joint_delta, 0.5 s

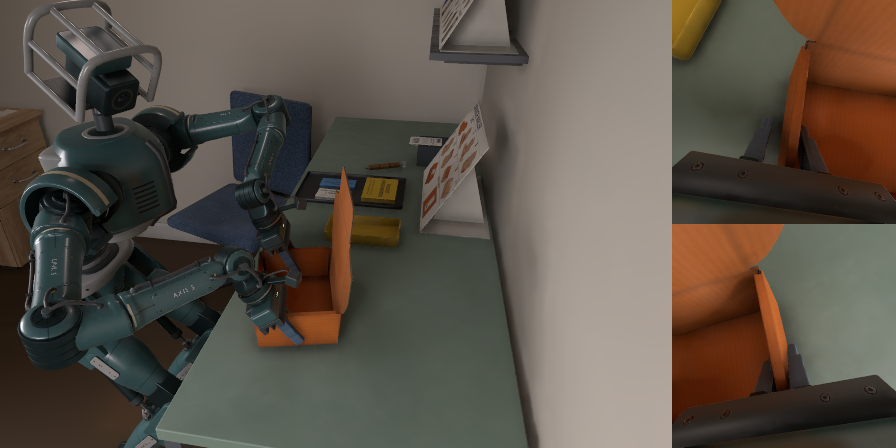R joints 71 65 -75 114 62 -67 43, 512 -265 806, 51 11 -85, 18 -98 -2, 12. L joints 104 6 -109 100 76 -76 106, 458 -27 813, 42 6 -90, 15 -99 0, 34. Torso joints 246. Base. Camera 693 -1021 1506, -12 86 -50, 99 13 0

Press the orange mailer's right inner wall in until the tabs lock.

R477496484501450521529495 L500499501494504499494499 T498 B500500500
